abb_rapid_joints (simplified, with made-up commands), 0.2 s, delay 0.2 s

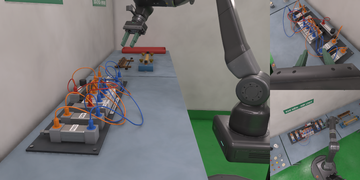R joints 31 34 54 40 91 -88, 591 -212 1037, 34 55 -76, 85 -53 0, 45. Torso joints 320. Base. Camera 456 857 1194, 9 -93 -34, -100 -9 -1
MoveAbsJ [31.3,33.7,54.0,40.3,91.2,-88.0], v10, fine, tool0;
g_MoveTo 45.2;
Set_torso [320.4];
Set_base [0.0,0.0,0.0];

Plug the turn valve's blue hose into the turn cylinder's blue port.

MoveAbsJ [32.5,27.4,61.7,40.4,91.2,-89.9], v200, fine, tool0;
Set_base [0.0,-0.1,0.0];
